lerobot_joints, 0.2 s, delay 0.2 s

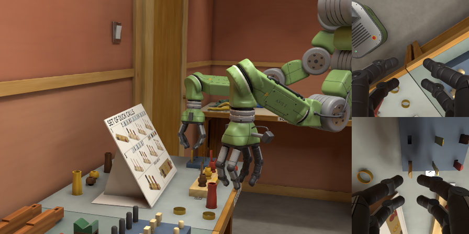R joints 4 17 33 42 151 112 -41, 590 -201 914, 1 14 -99, -100 0 -1, 20, tips 19 -18 146, 18 18 146, -18 18 146, -18 -17 146. L joints 45 -20 47 89 114 154 -56, 320 440 983, 0 0 -100, 57 82 0, 36, tips 18 26 146, 18 -26 147, -18 -26 147, -18 26 147. Torso joints 844. Base. Camera 204 1490 1301, 26 -95 -15, -96 -26 3
{"right_j1.pos": 4.5, "right_j2.pos": 17.0, "right_j3.pos": 33.4, "right_j4.pos": 41.6, "right_j5.pos": 151.5, "right_j6.pos": 112.5, "right_j7.pos": -41.0, "right_grip.pos": 16, "right_thumb_x.pos": 18.5, "right_thumb_y.pos": -17.8, "right_thumb_z.pos": 146.0, "right_index_x.pos": 18.4, "right_index_y.pos": 17.9, "right_index_z.pos": 146.0, "right_middle_x.pos": -18.4, "right_middle_y.pos": 17.5, "right_middle_z.pos": 146.5, "right_ring_x.pos": -18.4, "right_ring_y.pos": -17.4, "right_ring_z.pos": 146.3, "left_j1.pos": 45.5, "left_j2.pos": -20.4, "left_j3.pos": 46.7, "left_j4.pos": 88.9, "left_j5.pos": 114.5, "left_j6.pos": 154.4, "left_j7.pos": -56.1, "left_grip.pos": 29, "left_thumb_x.pos": 18.5, "left_thumb_y.pos": 26.0, "left_thumb_z.pos": 146.3, "left_index_x.pos": 18.4, "left_index_y.pos": -25.9, "left_index_z.pos": 146.9, "left_middle_x.pos": -18.4, "left_middle_y.pos": -25.7, "left_middle_z.pos": 146.8, "left_ring_x.pos": -18.4, "left_ring_y.pos": 25.8, "left_ring_z.pos": 146.8, "t1.pos": 843.6, "forward.pos": 0.0, "left.pos": 0.0, "turn_left.pos": 0.0}

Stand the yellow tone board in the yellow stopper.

{"right_j1.pos": 4.3, "right_j2.pos": 20.4, "right_j3.pos": 27.0, "right_j4.pos": 38.8, "right_j5.pos": 154.9, "right_j6.pos": 105.2, "right_j7.pos": -37.9, "right_grip.pos": 16, "right_thumb_x.pos": 18.5, "right_thumb_y.pos": -17.9, "right_thumb_z.pos": 146.0, "right_index_x.pos": 18.4, "right_index_y.pos": 18.0, "right_index_z.pos": 146.0, "right_middle_x.pos": -18.4, "right_middle_y.pos": 17.4, "right_middle_z.pos": 146.3, "right_ring_x.pos": -18.4, "right_ring_y.pos": -17.6, "right_ring_z.pos": 146.4, "left_j1.pos": 45.5, "left_j2.pos": -20.5, "left_j3.pos": 46.8, "left_j4.pos": 88.9, "left_j5.pos": 114.5, "left_j6.pos": 154.4, "left_j7.pos": -56.1, "left_grip.pos": 28, "left_thumb_x.pos": 18.5, "left_thumb_y.pos": 25.9, "left_thumb_z.pos": 146.3, "left_index_x.pos": 18.4, "left_index_y.pos": -25.9, "left_index_z.pos": 146.9, "left_middle_x.pos": -18.4, "left_middle_y.pos": -25.3, "left_middle_z.pos": 146.8, "left_ring_x.pos": -18.4, "left_ring_y.pos": 26.1, "left_ring_z.pos": 146.9, "t1.pos": 843.6, "forward.pos": 0.0, "left.pos": 0.0, "turn_left.pos": 0.0}
